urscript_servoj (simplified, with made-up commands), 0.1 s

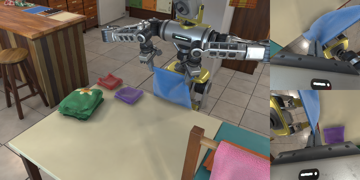R joints 88 33 -74 116 -70 98 -5, 309 -68 1036, -24 12 -96, 97 5 -23, 3. L joints 114 53 -104 125 -58 79 26, 298 138 1035, -22 -22 -95, -63 -71 31, 4. Torso joints 415. Base. Camera 1286 509 1659, -68 -48 -56, -58 81 1
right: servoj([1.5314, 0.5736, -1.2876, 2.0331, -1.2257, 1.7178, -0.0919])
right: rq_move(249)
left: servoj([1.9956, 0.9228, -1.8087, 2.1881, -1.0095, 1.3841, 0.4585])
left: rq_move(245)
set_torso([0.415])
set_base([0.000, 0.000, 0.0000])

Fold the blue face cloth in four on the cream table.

right: servoj([1.5323, 0.5585, -1.2966, 1.9639, -1.2840, 1.7231, -0.1585])
right: rq_move(255)
left: servoj([1.9764, 0.9005, -1.8082, 2.1195, -1.0562, 1.3857, 0.4140])
left: rq_move(255)
set_base([0.000, 0.000, -0.0005])
